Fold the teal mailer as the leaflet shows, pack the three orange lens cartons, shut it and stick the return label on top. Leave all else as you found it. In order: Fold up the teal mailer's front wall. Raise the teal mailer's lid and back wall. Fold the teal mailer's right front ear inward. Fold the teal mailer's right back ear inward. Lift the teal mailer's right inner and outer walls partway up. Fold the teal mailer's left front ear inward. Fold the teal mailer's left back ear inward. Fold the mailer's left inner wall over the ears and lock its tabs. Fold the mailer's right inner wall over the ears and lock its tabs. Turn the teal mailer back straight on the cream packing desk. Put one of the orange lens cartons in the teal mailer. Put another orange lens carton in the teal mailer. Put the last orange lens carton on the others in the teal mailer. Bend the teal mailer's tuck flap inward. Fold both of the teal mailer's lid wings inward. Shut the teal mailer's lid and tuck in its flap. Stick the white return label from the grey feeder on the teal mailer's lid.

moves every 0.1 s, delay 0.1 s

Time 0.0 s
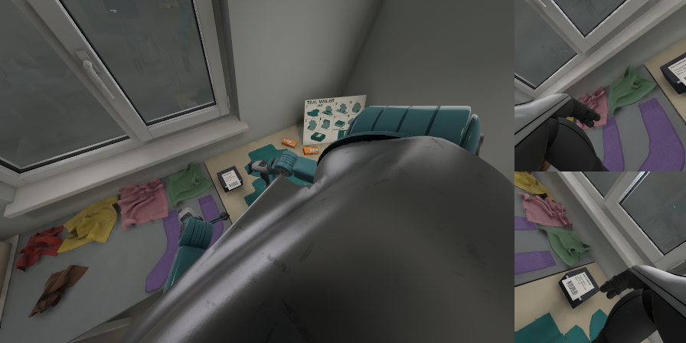C557 R505668345500600500425500566096t515488623i521606624m504606625e583599293 L448661293500600500575500434096t515512623i521394624m504394625e455612203 E451557

hold
E510500
E535499
E569498
E597497
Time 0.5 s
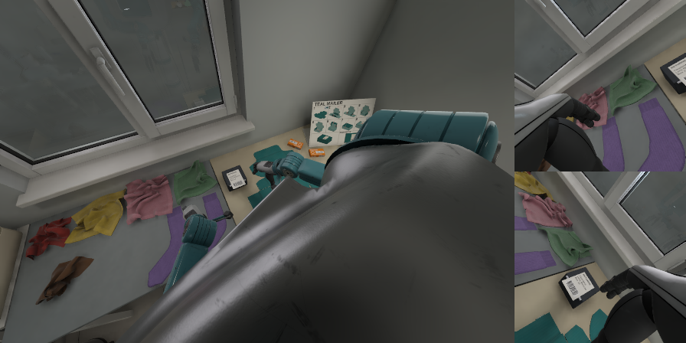C557 R519668344500600500433500575096t515488623i521606624m504606625e590599283 L456661299500600500567500425096t515512623i521394624m504394625e453612209 E458556

E611497
E604497
E578498
hold
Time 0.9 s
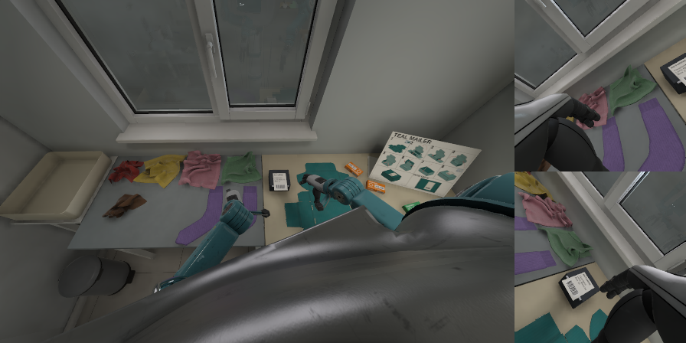C556 R567668326500600500472500596096t515488623i521606624m504606625e605599240 L490661312500600500528500404096t515512623i521394624m504394625e449612232 E484556

hold
hold
hold
hold
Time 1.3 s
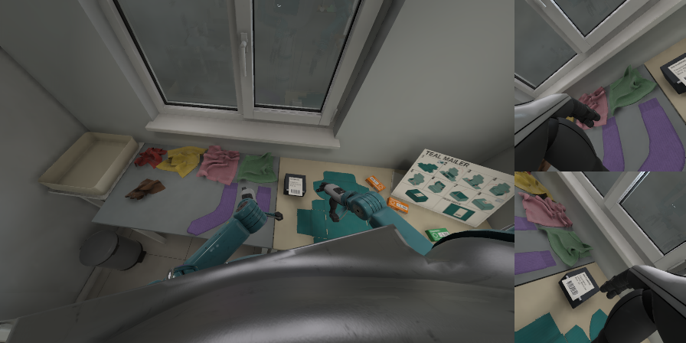C556 R573668321500600500478500598096t515488623i521606624m504606625e605599233 L496661313500600500522500402096t515512623i521394624m504394625e449612236 E487556

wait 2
Le497500503
Le492498509
Le487497513
hold
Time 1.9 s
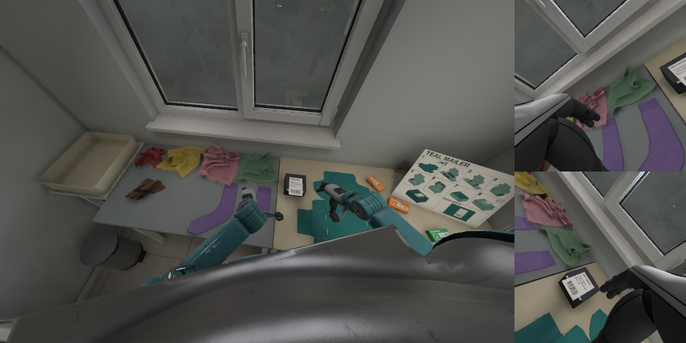C556 R573668321500600500478500598096t515488623i521606624m504606625e605599233 L496661313500600500522500402096t515512623i521394624m504394625e446612239 E487556

hold
hold
hold
B498496500
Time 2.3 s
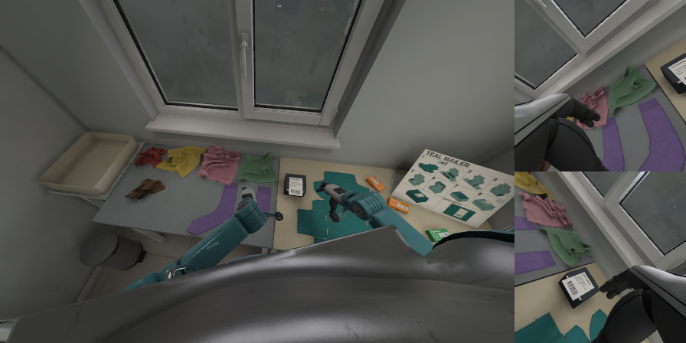C556 R573668321500600500478500598096t515488623i521606624m504606625e605599233 L496661313500600500522500402096t515512623i521394624m504394625e446612240 E487556

B495488500
B490478500
B486469501
B482461501
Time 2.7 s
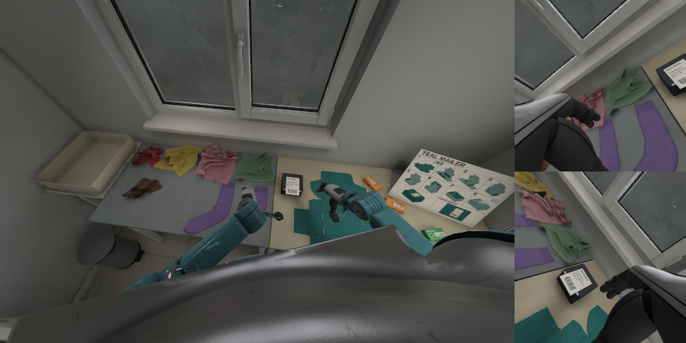C556 R574668321500600500478500598096t515488623i521606624m504606625e604599233 L496661312500600500522500402096t515512623i521394624m504394625e445612240 E487556

B480455501
B477449501
B475444501
B473440501
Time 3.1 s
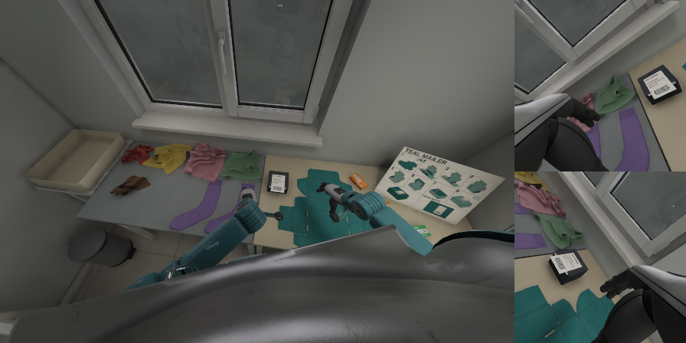C556 R574668321500600500478500598096t515488623i521606624m504606625e603599234 L496661313500600500522500402096t515512623i521394624m504394625e443612240 E487556

B472439501
B472438501
B473439501
B474442501
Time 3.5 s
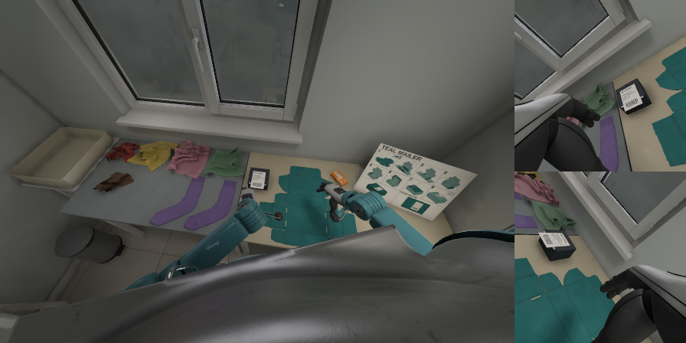C556 R573668321500600500478500598096t515488623i521606624m504606625e605599233 L496661313500600500522500402096t515512623i521394624m504394625e446612240 E487556

B475446501
B477450501
B480456501
B484464501
